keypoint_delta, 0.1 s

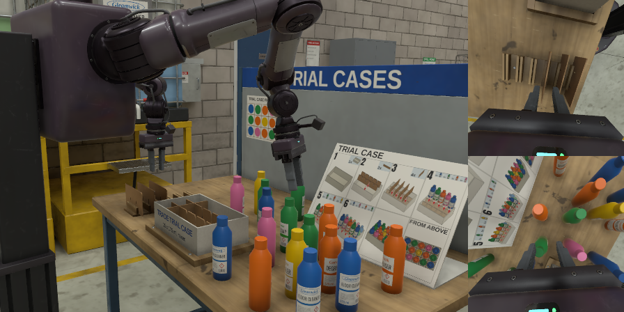R 162 272 1034, 19 98 -9, -46 0 -89, 42. L -271 320 1429, 0 100 0, -77 -1 -64, 26. Base. Camera 1290, 0 19 98, 100 -1 0

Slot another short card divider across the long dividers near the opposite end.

R500500500 L500528499498500503502500498 B500500500
